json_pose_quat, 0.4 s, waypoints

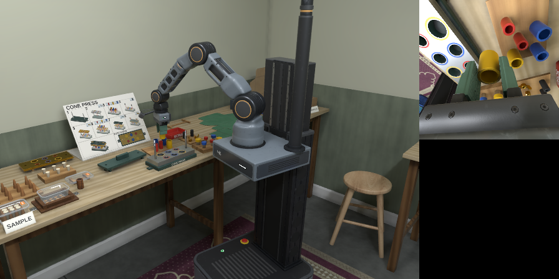R 272 -445 134, 0 -1 -100, -8 -100 1, 31. Base. Camera 973 1133 733, -50 -79 -35, -85 53 -1
{"arm": {"position": [0.272, -0.445, 0.134], "rotation": [0.004, 0.999, -0.042, 0.002], "gripper": 0.031}, "base": [0.000, 0.000, 0.000]}

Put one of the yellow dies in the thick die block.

{"arm": {"position": [0.223, -0.347, 0.106], "rotation": [-0.002, 1.000, 0.014, 0.001], "gripper": 0.001}}
